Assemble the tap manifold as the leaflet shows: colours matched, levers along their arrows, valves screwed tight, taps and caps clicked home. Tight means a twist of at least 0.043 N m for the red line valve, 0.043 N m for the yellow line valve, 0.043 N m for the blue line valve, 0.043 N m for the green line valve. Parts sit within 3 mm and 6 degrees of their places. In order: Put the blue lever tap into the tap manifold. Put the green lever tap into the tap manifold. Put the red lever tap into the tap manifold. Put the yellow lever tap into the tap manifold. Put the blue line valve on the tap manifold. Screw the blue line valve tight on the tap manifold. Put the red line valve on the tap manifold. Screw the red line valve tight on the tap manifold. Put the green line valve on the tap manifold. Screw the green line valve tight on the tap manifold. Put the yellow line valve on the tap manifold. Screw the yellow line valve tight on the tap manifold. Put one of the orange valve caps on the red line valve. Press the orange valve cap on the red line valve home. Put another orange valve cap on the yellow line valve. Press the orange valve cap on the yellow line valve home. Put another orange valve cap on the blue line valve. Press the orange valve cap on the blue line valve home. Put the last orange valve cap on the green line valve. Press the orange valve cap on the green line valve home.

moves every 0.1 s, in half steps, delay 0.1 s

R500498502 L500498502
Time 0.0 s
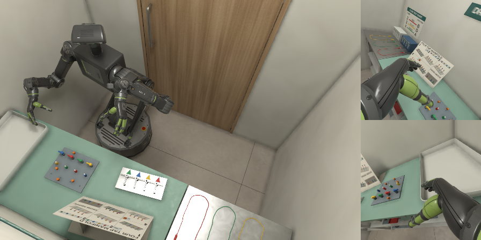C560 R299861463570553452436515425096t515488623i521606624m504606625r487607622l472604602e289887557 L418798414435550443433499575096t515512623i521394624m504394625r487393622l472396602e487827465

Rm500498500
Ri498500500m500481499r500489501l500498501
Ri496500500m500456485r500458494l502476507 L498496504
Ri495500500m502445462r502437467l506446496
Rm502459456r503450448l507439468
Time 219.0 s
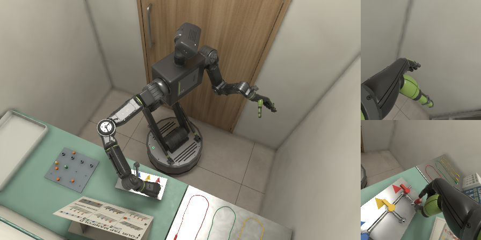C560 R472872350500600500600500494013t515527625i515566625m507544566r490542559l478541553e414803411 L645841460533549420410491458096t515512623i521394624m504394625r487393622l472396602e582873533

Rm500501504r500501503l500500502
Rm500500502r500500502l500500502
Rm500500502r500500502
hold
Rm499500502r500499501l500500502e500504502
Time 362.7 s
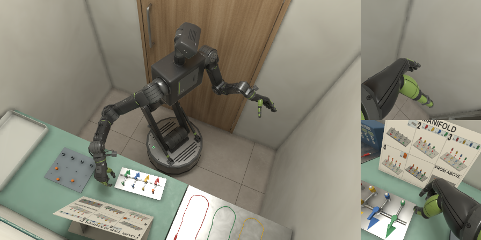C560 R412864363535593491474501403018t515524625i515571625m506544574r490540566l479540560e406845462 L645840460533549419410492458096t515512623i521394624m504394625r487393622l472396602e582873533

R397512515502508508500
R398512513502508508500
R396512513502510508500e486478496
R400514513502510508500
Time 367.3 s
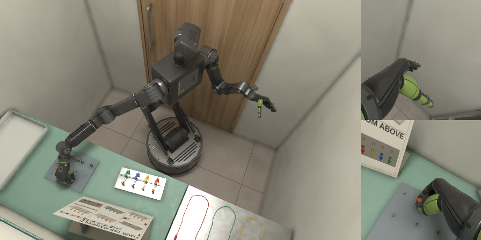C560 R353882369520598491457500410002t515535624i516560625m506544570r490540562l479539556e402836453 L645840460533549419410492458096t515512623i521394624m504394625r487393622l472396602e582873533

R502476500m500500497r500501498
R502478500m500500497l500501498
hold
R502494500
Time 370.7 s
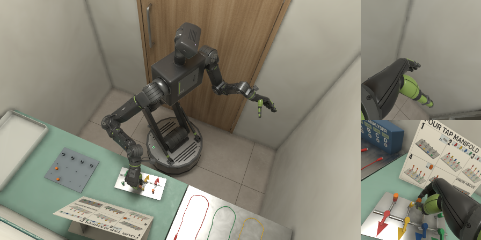C560 R455864354519597488465495407002t516535625i516559626m507545563r490543556l478541551e409842441 L645841460533549420410492458096t515512623i521394624m504394625r487393622l472396602e582873533

R506500502t499506498i501494498r500501500
R502498502500498500500m500500501r500500501l501500501
Rm500500502r500499502
Rt501506498l501499502
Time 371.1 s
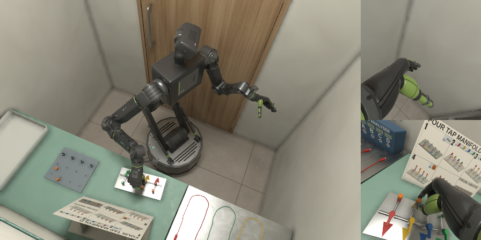C560 R457864354519597488465495406003t515535624i516560626m507545563r490543556l478541551e409842440 L645841460533549420410492458096t515512623i521394624m504394625r487393622l472396602e582873533

hold
hold
hold
hold
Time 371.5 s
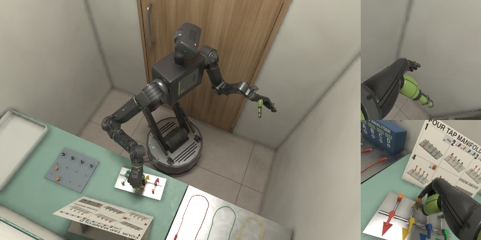C560 R457864354519597488466495406003t515535624i516560625m507545565r490542558l479541553e409842440 L645841460533549420410492458096t515512623i521394624m504394625r487393622l472396602e582873533

R500498504
R498498504
hold
Rt501506499m500499501r500500501
hold
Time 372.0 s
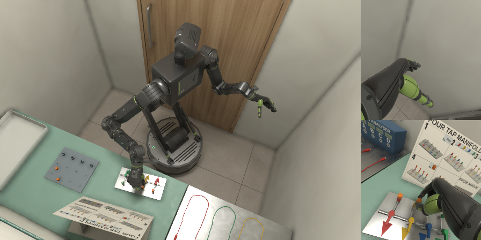C560 R457864354519597488466495406003t515534624i516560625m507545565r490542558l479540553e409842440 L645841460533549420410492458096t515512623i521394624m504394625r487393622l472396602e582873533

hold
R498500502
R496504502
R496508502
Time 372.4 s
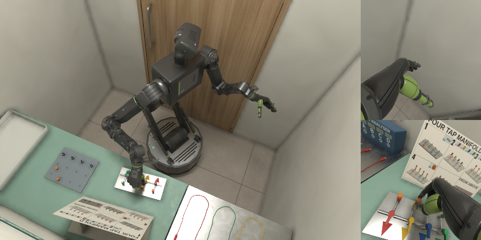C560 R457865354519597488466495406002t515534625i516559625m507544566r490542559l479540553e409842440 L645841460533549420410492458096t515512623i521394624m504394625r487393622l472396602e582873533

R500508502
R500508502
R500508502
R502508502e498498504
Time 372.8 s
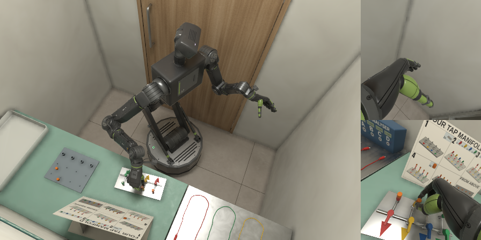C560 R456867354519597488466495406002t516534625i516559625m507544566r490542559l479540553e409843441 L645841460533549420410492458096t515512623i521394624m504394625r487393622l472396602e582873533

R502506502t500508498i501492498r500500499e496496502
R500500502m500501500
Rt500509497m500501499l500501499
Rt500510497i501492497r499501499
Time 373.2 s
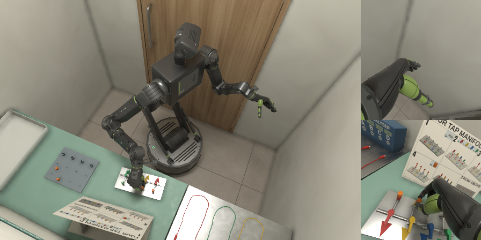C560 R457868354519597488466495406002t516534625i516559625m507544566r490542558l479540553e409843441 L645841460533549420410491458096t515512623i521394624m504394625r487393622l472396602e582873533

Rm500500498r499501498l500501499
Rl500500499
Rt500511497l500500499
Rt500508498i501494498
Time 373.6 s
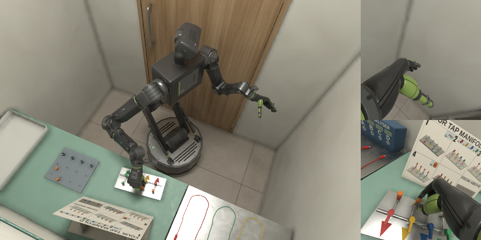C560 R457868354519597488466495406002t516534625i516559625m507544564r489543557l478541552e409843441 L645841460533549420410492458096t515512623i521394624m504394625r487393622l472396602e582873533

Rt500503499i500498499
R500498502t500499500i500501500m500500501l500500501
Rt500497500i500503500r500500501
Rt500495500i500505500
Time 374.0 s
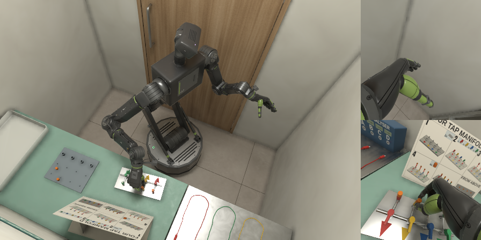C560 R456868354519597488466495406005t516533625i516560625m507544564r489543556l478541552e409843441 L645841460533549420410492458096t515512623i521394624m504394625r487393622l472396602e582873533

Rt499489499i499510500m500499504r500498504l501499503
Rt499492499i499508500m499500504r500499504
Rm499500503r500498506l501498505
Rt500499500m500500502r500499505
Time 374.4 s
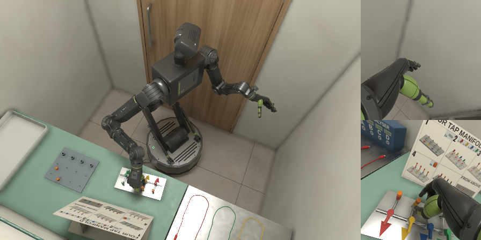C560 R456868354519597488466495406018t515523624i515569625m506544568r490541561l478540555e409843441 L645841460533549420410492458096t515512623i521394624m504394625r487393622l472396602e582873533

Rm500500502r500499503l501499504
R500496502500500498500t500501500m500500502r500500502
R498486502498500488500t500501500m500500502
R498478504495500480500m500500502
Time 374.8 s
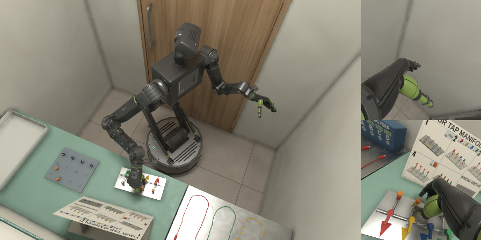C560 R456868354521597488466496406019t515523624i515570625m506544570r490540565l479539559e409843442 L645841460533549420410492458096t515512623i521394624m504394625r487393622l472396602e582873533

R502478514493500476500m500500502r500500501
R505482524495500474500m500500502
R507488528495500474500m500500502
R505496528495498476500m500500502
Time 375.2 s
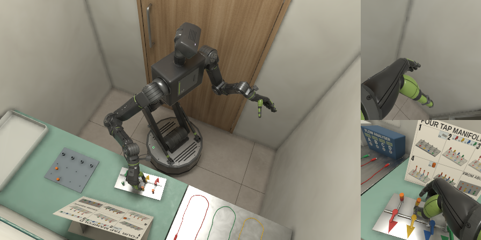C560 R458864357538591484465499406018t515524624i515570625m506543572r490540566l479539559e410847448 L645841460533549420410492458096t515512623i521394624m504394625r487393622l472396602e582873533

R503506518496498486500m500500502
R502512506
R502518500
R502526502502500500500
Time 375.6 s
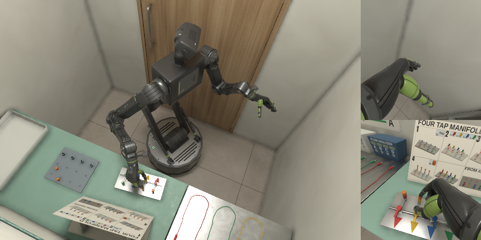C560 R458864360546587482465499406017t515524624i515569625m507543574r490540566l479539559e412852455 L645841460533549419410492458096t515512623i521394624m504394625r487393622l472396602e582873533

R502530502
R502532502i499502501
R504532502i498503502
R504532502i498504502
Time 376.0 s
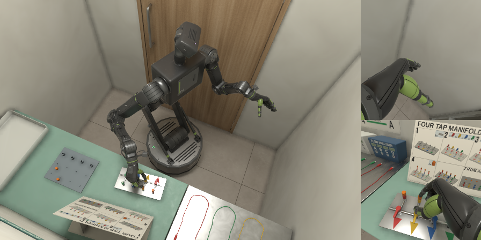C560 R458865360546586479465496406017t515524624i516567624m507543574r490540566l479539559e413853456 L645840461533549419410491458096t515512623i521394624m504394625r487393622l472396602e582873533

Ri498505502
hold
Ri497506502
hold
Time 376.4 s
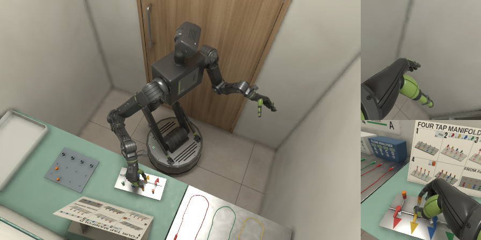C560 R458865360546586479465496406017t515524624i516567625m507543574r490540566l479539559e413853457 L645841461533549419410491458096t515512623i521394624m504394625r487393622l472396602e582873533

Ri497506502
Ri497506501
Ri497506501
hold
R502536498i497506501
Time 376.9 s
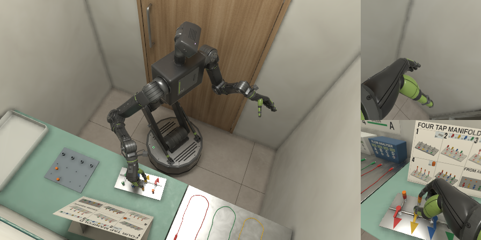C560 R458865360546586479465496406017t515524624i515569625m507543574r490540566l479539559e413853457 L645841461533549419410491458096t515512623i521394624m504394625r487393622l472396602e582873533

R500536496
hold
Ri497507501
Ri496508501
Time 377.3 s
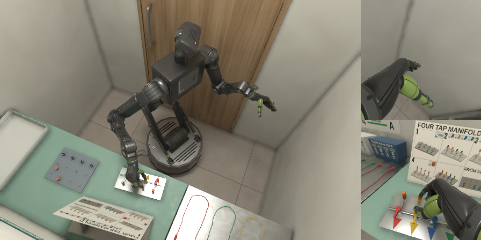C560 R458865360546586479465496406017t515524624i515568625m507543574r490540566l479539559e413853456 L645841461533549419410491458096t515512623i521394624m504394625r487393622l472396602e582873533

hold
Ri496509501
hold
R500532500i497510502
R502524500i497510502
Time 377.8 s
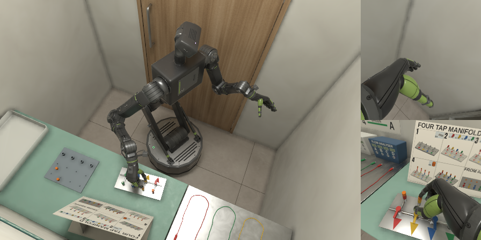C560 R458865360546586479465496406017t515524624i515568625m507543574r490540566l479539559e413853456 L645841461533549419410491458096t515512623i521394624m504394625r487393622l472396602e582873533

R502514502i497510502
R502506500i497510501
R496496500508504498500
R482484501504510498500e492490498
